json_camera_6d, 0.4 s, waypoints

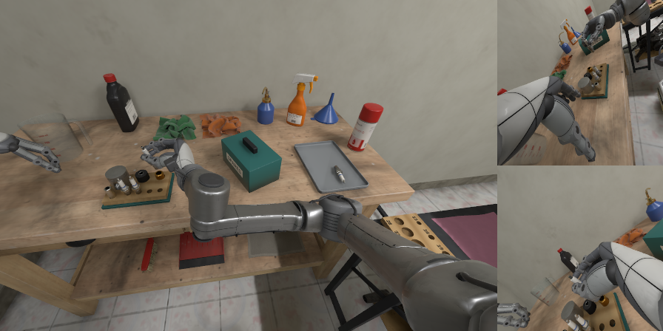R -257 -30 516, -96 1 29, 19 -73 65, 7, tips 17 39 134, 26 62 135, 7 62 135, -12 47 60. L -535 31 475, 0 74 68, -73 46 -50, 104, tips 9 10 133, 25 -112 135, 6 -113 135, -11 -113 131. Base. Head -8 42. Camera 646, 0 -74 -67
{"right": {"position": [-0.257, -0.030, 0.516], "rotation": [-0.214, -0.679, -0.703, 0.189, -0.735, 0.652], "gripper": 0.007, "thumb": [0.017, 0.039, 0.134], "index": [0.026, 0.062, 0.135], "middle": [0.007, 0.062, 0.135], "ring": [-0.012, 0.047, 0.060]}, "left": {"position": [-0.535, 0.031, 0.475], "rotation": [0.683, 0.494, -0.538, -0.730, 0.461, -0.504], "gripper": 0.104, "thumb": [0.009, 0.010, 0.133], "index": [0.025, -0.112, 0.135], "middle": [0.006, -0.113, 0.135], "ring": [-0.011, -0.113, 0.131]}, "base": [0.000, 0.000, 0.000], "head": [-0.138, 0.734]}

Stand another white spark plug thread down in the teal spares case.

{"right": {"position": [-0.286, 0.015, 0.542], "rotation": [-0.071, -0.700, -0.710, 0.294, -0.695, 0.656], "gripper": 0.000, "thumb": [0.017, 0.055, 0.128], "index": [0.025, 0.056, 0.133], "middle": [0.006, 0.055, 0.132], "ring": [-0.012, 0.047, 0.060]}, "left": {"position": [-0.534, 0.031, 0.475], "rotation": [0.688, 0.496, -0.529, -0.725, 0.471, -0.502], "gripper": 0.104, "thumb": [0.009, 0.010, 0.133], "index": [0.025, -0.112, 0.135], "middle": [0.006, -0.113, 0.135], "ring": [-0.011, -0.113, 0.131]}, "base": [0.000, 0.000, 0.000], "head": [-0.138, 0.733]}
